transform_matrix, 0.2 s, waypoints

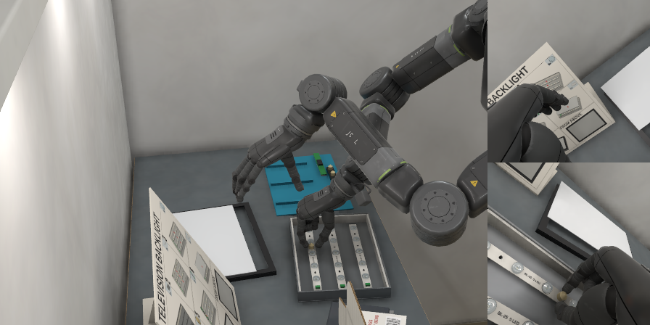R 446 -83 822, 7 -3 -100, 99 -7 8, 5, tips 16 34 124, 16 62 126, 7 45 63, -10 43 56, -22 41 51. L 553 64 1054, 0 0 -100, -100 0 0, 96, tips 15 12 123, 21 -106 124, 4 -106 125, -13 -107 122, -28 -104 102. Base. Camera 685 1439 1827, -5 -89 -46, -99 9 -5
right matrix: 0.070 0.995 0.074 0.446 0.997 -0.068 -0.032 -0.083 -0.027 0.076 -0.997 0.822; gripper: 0.005; thumb: 0.016 0.034 0.124; index: 0.016 0.062 0.126; middle: 0.007 0.045 0.063; ring: -0.010 0.043 0.056; little: -0.022 0.041 0.051
left matrix: 0.000 -1.000 -0.002 0.553 -1.000 0.000 0.001 0.064 -0.001 0.002 -1.000 1.054; gripper: 0.096; thumb: 0.015 0.012 0.123; index: 0.021 -0.106 0.124; middle: 0.004 -0.106 0.125; ring: -0.013 -0.107 0.122; little: -0.028 -0.104 0.102
base: 0.000 0.000 0.000

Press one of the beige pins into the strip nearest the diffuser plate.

right matrix: 0.070 0.995 0.074 0.447 0.997 -0.068 -0.032 -0.082 -0.027 0.076 -0.997 0.829; gripper: 0.007; thumb: 0.016 0.032 0.124; index: 0.015 0.063 0.126; middle: 0.007 0.044 0.063
left matrix: 0.000 -1.000 -0.002 0.553 -1.000 0.000 0.001 0.064 -0.001 0.002 -1.000 1.053
